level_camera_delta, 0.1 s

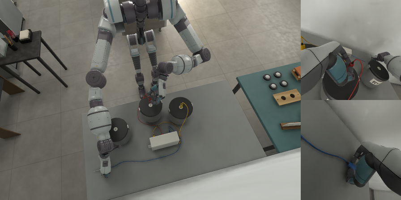R -391 1303 79, -35 94 -4, 9 -1 -100, 12, tips 24 35 133, 26 81 134, 9 54 93. L -57 1063 503, -72 58 -38, -48 -2 87, 1, tips 24 -43 133, 27 -73 135, 9 -56 78. Base. Camera 1305, -4 90 43, 100 5 0

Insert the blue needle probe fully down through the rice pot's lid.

R500508501501500501501t500499500i499501503m500500500 L500510498501500500499t504481490i504519489m500500500 B500500500
